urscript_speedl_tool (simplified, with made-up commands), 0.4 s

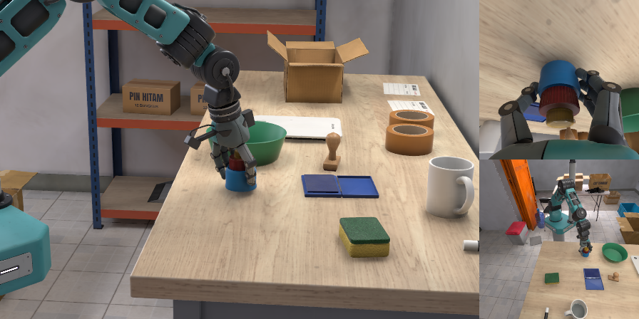R 8 517 1461, 22 96 15, -55 0 83, 55, tips 0 -35 122, 19 29 123, 0 34 123, -19 30 123. Camera 554, 0 32 95, 100 -1 0

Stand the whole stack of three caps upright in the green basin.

speedl(in_tool([-0.099, 0.090, -0.103, 0.00, 0.00, 0.00]), a=5)
rq_move(159)
set_thumb([0.000, 0.000, 0.000])
set_index([0.000, 0.000, 0.000])
set_middle([0.000, 0.000, 0.000])
set_ring([0.000, -0.003, 0.000])
